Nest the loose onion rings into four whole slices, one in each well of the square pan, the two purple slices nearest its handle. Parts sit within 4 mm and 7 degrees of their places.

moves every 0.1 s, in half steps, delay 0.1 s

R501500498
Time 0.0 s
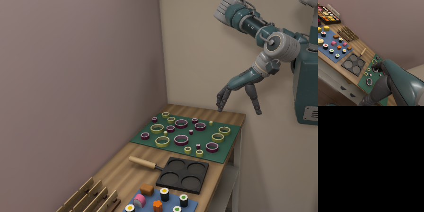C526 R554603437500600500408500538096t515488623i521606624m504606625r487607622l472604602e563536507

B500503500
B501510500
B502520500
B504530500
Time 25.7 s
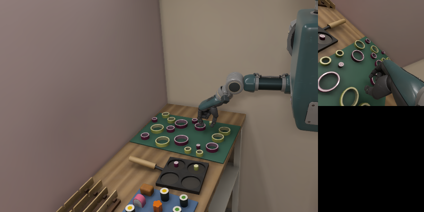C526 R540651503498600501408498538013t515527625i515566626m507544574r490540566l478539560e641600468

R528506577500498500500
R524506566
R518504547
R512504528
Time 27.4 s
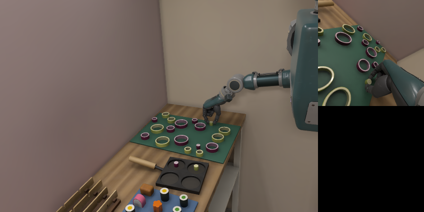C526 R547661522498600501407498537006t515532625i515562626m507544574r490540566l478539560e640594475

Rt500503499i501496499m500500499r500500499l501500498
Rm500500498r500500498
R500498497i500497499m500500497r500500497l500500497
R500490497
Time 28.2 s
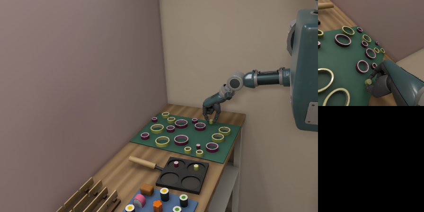C526 R547657522498600501407498537006t515532625i515561626m507544571r491540563l478539557e641593475

R481460444
R473474421
R467486405
R465492398
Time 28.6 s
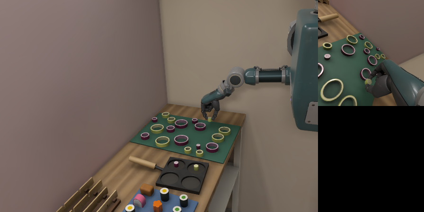C526 R543650511498600501407498537006t515532625i515561626m507544571r491540563l478539557e643594473

R465494398
R463496400
R465496398500500500500
R463498397
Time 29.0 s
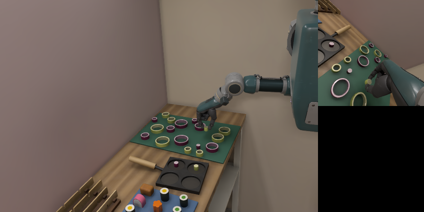C526 R535648489498600501407498537006t515532625i515561626m507544571r491540563l478539557e640603465

R463500397e463552449
R463502400
R465502398
R465504398
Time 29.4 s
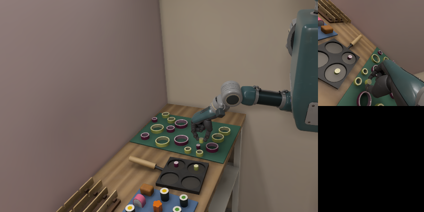C526 R527648467498600501407498537006t515532625i515561626m507544571r491540563l478539557e632614454

R465506398
R463508400
R465508401
R470508412
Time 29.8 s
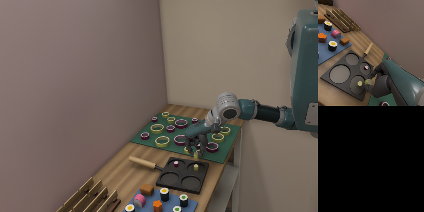C526 R519649445498600501407497537006t515532625i515561626m507544571r491540563l478539557e623622441

R473508424500502500500e467514467
R481506444e474506499
R488504465e482502504
R494502484
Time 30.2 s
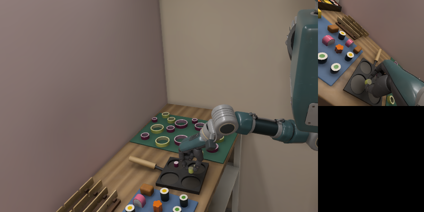C526 R513651429498600501407497538006t515532625i515561626m507544571r491540563l478539557e616626433

hold
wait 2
R501500498
hold
R503500500
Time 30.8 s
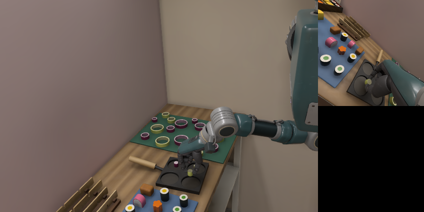C526 R512651427498600501407497538006t515532625i515561626m507544571r491540563l478539557e615626433

hold
Rt501504499m500500499
hold
hold
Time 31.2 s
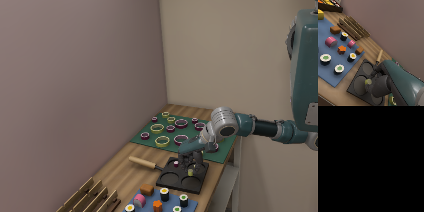C526 R512651427498600501407497538006t515532625i515561626m507544571r491540563l478539557e615626433

R500524497
R500546497
R500546497
R500532497t500502499i500498499
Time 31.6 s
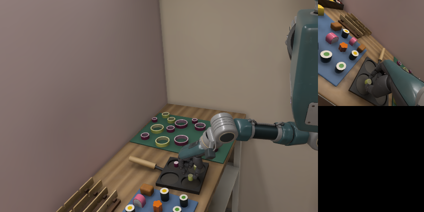C526 R512657427498600501407498538006t516532625i515561626m507544570r491540563l478539557e616625433

R500518497t500501500i500499500
R501508498t500499500i500501500
Rt500499500i500501500
Rt500498500i500502500
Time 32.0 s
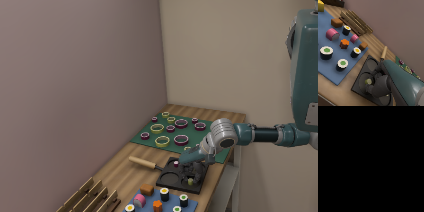C526 R512661427498600501407498538007t516531625i515562626m507544570r491540563l478539557e617625432

Rt500497500i499503500
R500500497t500497500
Rt500499500i500503500m500500502r500500501l500500501
R500492497i500501500r500500502l500500502
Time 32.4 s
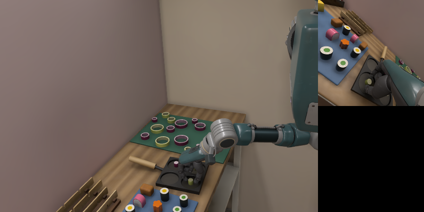C526 R512661427498600501407498538011t515528625i515564626m507544570r491540563l478539557e617625432

R500482500
R500474503m499500502r500500502
R504470508501502498500i500501500l501500501
R509470526501508498500t500499500
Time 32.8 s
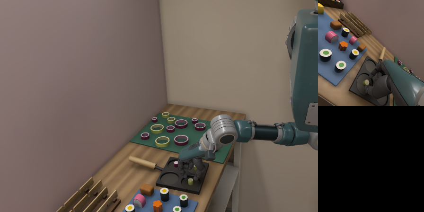C526 R512657427498600501407498538011t515528625i515565626m506544573r491540565l478539559e617625433

R513474547500512500500
R520482568500516500500
R525486585500522500500m500499501
R527492593500524500500e522488531
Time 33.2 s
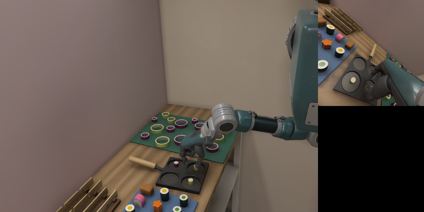C526 R516652440498600501412498547013t515528625i515566626m506544574r491540566l479539559e618624435

R528496594502524501500e521486532
R527500596502524501500e519488528
R527504593501524498500e515488523
R525508585501522498500e512490518
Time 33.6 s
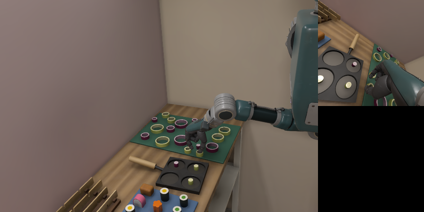C526 R522652461498600501422498563012t515528625i515566626m506543575r491540566l479539559e623622442

R521510574502520501500e511492515
R516508553502516501500
R510506534500510500500
R506504516
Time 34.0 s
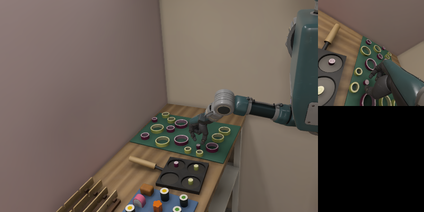C526 R526654476499600501431498572012t515528625i515566626m506543575r491540566l479539559e625620445

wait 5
R500498497
hold
hold
R497512498
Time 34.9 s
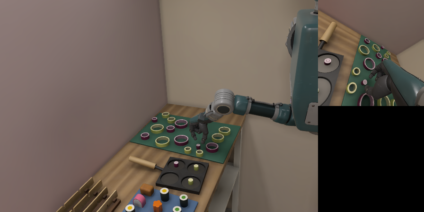C526 R526654477499600501432498573012t515528625i515566626m506543575r491540566l479539559e625620445

R495526497
R495526497
R500520497t500503500i500495500
R500514497t500506500i501493500
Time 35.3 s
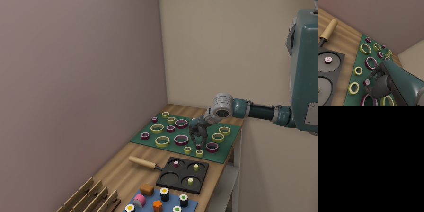C526 R525658477499600502432498573012t515528625i515566626m506543575r491540566l479539559e625621444

R500510497
Rt500505500i501493500
Rt500502499i500496499m500500499
R501500498t500503499i500495498m500500498r499500499l500500499
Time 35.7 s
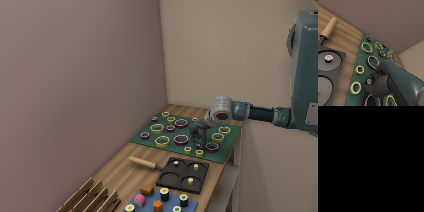C526 R525661477499600502432498573005t515532625i516561626m506543575r491540566l479539559e625621444

Ri500496498m500500497r499500498l500500498
Ri500497499r500500497
Rm500500498
R500496497
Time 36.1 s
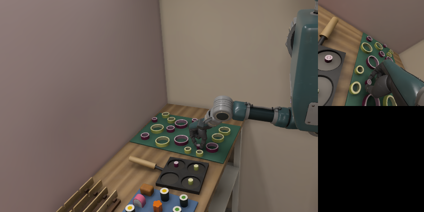C526 R525661477499600501432498573006t515531625i516559626m506543572r490540564l479539558e625621444

R500488497
R498476496
R496466492
R488460479501496498500
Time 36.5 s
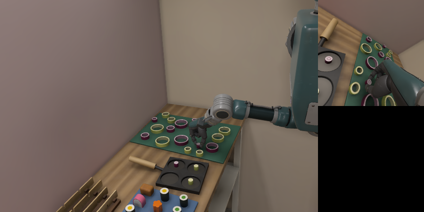C526 R525658477499600502432498573006t515531625i516560626m506544571r490540563l479539557e625621444

R474458461501492498500
R459464444500486500500
R446476427500482500500
R441488418500482500500
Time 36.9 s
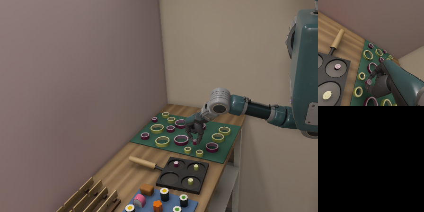C526 R520650469499600502427498569006t515531625i516560626m506544571r490540563l479539557e619622444

R439496414500482500500
R440502412500480500500e447512484
R440504415499480502500
R446508422499482502500e450506494
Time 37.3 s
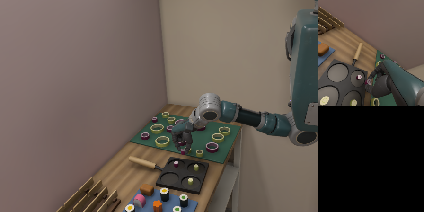C526 R506648451499600502418498558006t515531625i516560626m506544571r490540563l479539557e607626440

R451510428500484500500e453500511
R461510445500488500500e463498508
R474508464499492502500
R486504478499494502500
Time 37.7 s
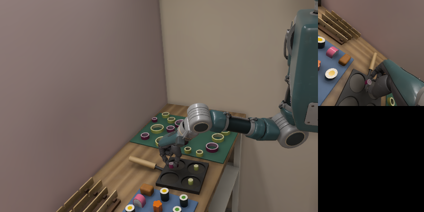C526 R496650437499600502412498548006t515531625i516560626m506544571r490540563l479539557e596627440

R497500488
hold
hold
hold
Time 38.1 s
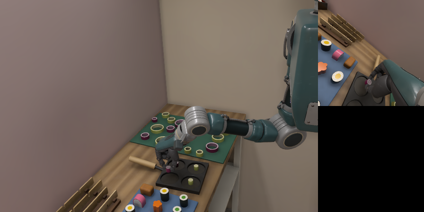C526 R494651434498600502411498545006t515531625i516560626m506544571r490540563l479539557e595627439

hold
R503524500
R503546500
R503544500
R501530498t501503499i501498499m500500499l500500499
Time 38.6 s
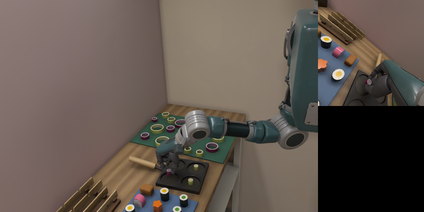C526 R494656434498600502411498545006t515531625i516560626m506544571r490540563l479539557e597627439

R501518498t500501500i500499500l500500499
R501510498t500499500i500501500m500500501l500500501
Rt500498500m500500501l500500501
Rt500498500i500502500
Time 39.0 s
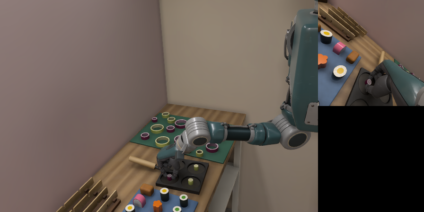C526 R494661434498600501411498545007t515530625i516560626m506544571r490540563l479539557e598627438

Rt500497500i499503500
Rt500496500i499506500r500500501
Rt500499500m500500501r500500502l500500501
Ri500503500m500500502
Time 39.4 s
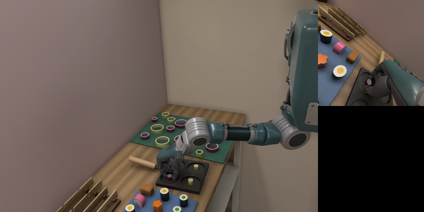C526 R494661434498600501411498545011t515527625i515563626m506544572r490540563l478539557e598627438

R500492497r500500502l501500502
R501482498
R504472501
R508468506500498500500
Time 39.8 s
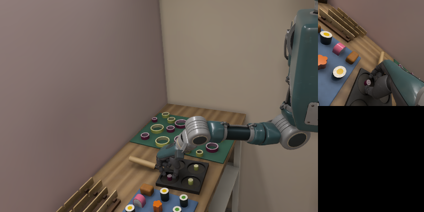C526 R494659434498600501411498545013t515527625i515566626m506544574r490540565l479539559e598627439

R522468518500494500500t500496500i500505500
R539472535500490500500
R558480554500488500500
R570486567500484500500e576466579
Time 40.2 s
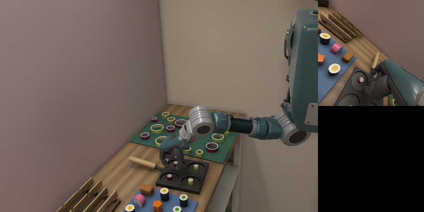C526 R499653439498600501409498542017t515525625i515569626m506544574r490540566l479539559e602626444

R575494574500482500500e587450587
R575500574500480500500
R568506566500482500500
R559508555501486498500
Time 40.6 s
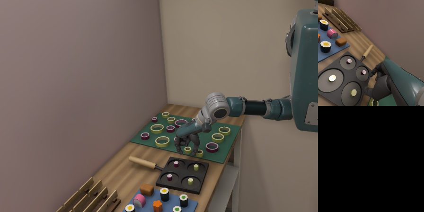C526 R515652455498600501404498530019t515523625i515571626m506544574r490540566l479539560e620615461

R542508540501490498500
R529508525500492500500
R515506513
hold
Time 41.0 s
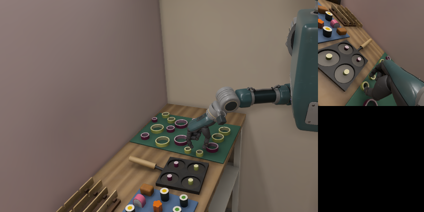C526 R524653464498600501402498521019t515523625i515571626m506544574r490540566l479539560e631605470

hold
hold
R501506498
R504514501
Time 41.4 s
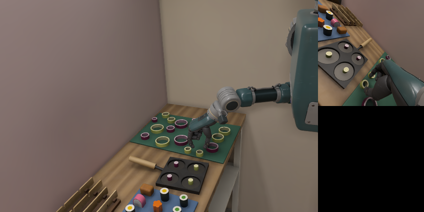C526 R525654465498600501402498521019t515523625i515571626m506544574r490540566l479539560e632604470

R503518500
R501520498
R501522498
R501520496t500505500i499495500
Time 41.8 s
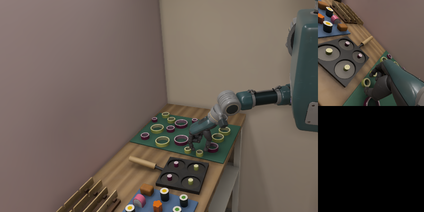C526 R526658466498600501402498521019t515523625i515571626m506544574r490540566l479539560e633604469

R500514497t500507500i500493500
R501508498t500507500i500493500
Rt500502499i500496499
R501502498t500502499i500496499l500500499
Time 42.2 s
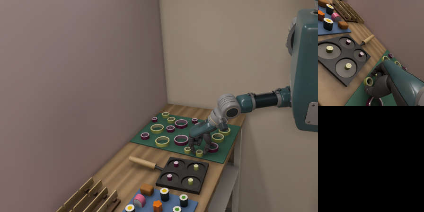C526 R526661465498600501402498521013t515528625i515567626m506544574r490540566l479539560e633605468

Rm500500499r500500499
hold
Rl500500499
R500492497
R500482497
R497470493
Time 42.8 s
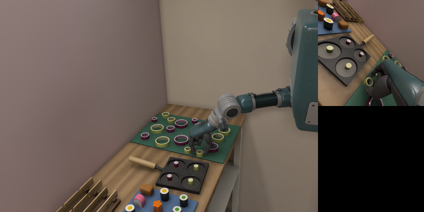C526 R526660465498600501402498521013t515527625i515566626m506544573r491540565l479539558e633605468

R496462485500504500500
R490460463500510500500
R483462441500514500500
R479478426501516498500
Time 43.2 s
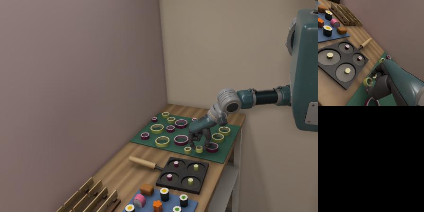C526 R525653462498600500403498524013t515527625i515566626m506544573r491540565l479539558e631607467

R478496425501518498500
R482504440502514501500
R488504459502510501500
R495504479
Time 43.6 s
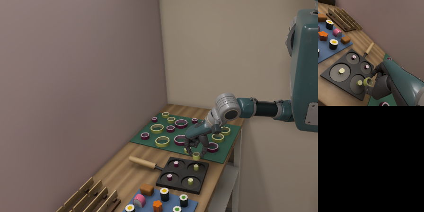C526 R520651447498600501407498536013t515527625i515566626m506544573r491540565l479539558e624618453

hold
hold
hold
hold
